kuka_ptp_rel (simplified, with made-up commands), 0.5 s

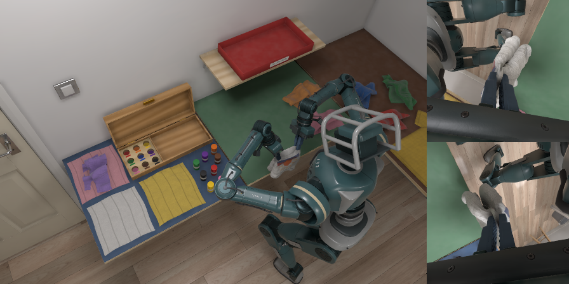R joints 92 39 -73 128 117 -80 18, 264 -37 185, -25 39 -89, -91 22 35, 6. L joints 89 36 -73 116 123 -95 -15, 293 71 184, -41 -22 -89, 91 -22 -36, 6. Torso joints 261. Base. Camera -69 864 1570, 38 -39 -84, -70 -72 2

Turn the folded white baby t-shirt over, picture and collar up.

R: PTP_REL {A1 -1.73, A2 -0.56, A3 -0.58, A4 2.92, A5 0.14, A6 2.49, A7 3.16}
R: GRIP(4.6)
L: PTP_REL {A1 -1.78, A2 1.20, A3 -0.54, A4 3.49, A5 1.68, A6 0.72, A7 2.31}
L: GRIP(4.2)
